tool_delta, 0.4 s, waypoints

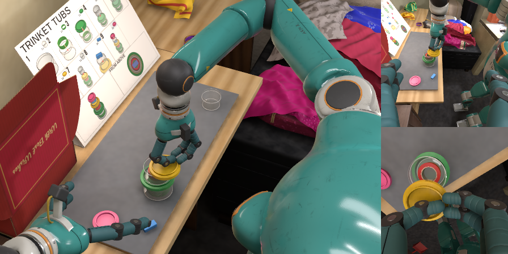R -28 927 851, -1 100 -1, 82 1 57, 0, tips 0 -8 129, 12 5 131, -12 5 131. L -138 743 577, 45 43 79, 88 -7 -47, 126, tips 0 75 145, 12 -74 147, -12 -74 147. Base. Camera 1048, 0 70 72, 100 -1 0

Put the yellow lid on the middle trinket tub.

R507501502500500500501t500505497i500495497m500495497 L500500500 B500500500
